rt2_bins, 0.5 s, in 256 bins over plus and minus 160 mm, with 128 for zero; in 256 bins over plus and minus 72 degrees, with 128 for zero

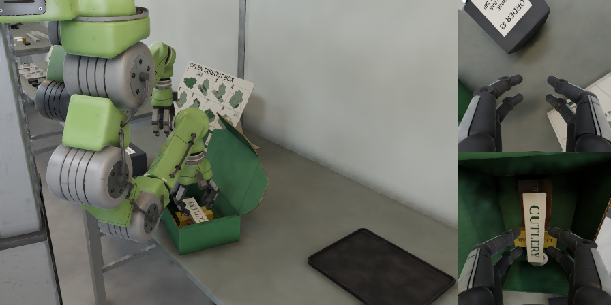R 312 67 868, 8 11 -99, -100 0 -8, 44, tips 18 -30 147, 18 30 147, -18 30 147, -18 -30 147. L 338 457 938, -1 0 -100, 48 88 0, 40, tips 18 28 146, 18 -28 147, -18 -28 146, -18 28 147. Base. Camera -29 -937 1522, 36 83 -42, 92 -39 1

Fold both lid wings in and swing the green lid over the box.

0 127 49 168 124 134 86 166 128 128 128 128 128 128 128 128 128 128 128 128 128 128 128 128 128 128 174 128 128 128 128 128 128 128 128 128 128 128 128 128 128 128
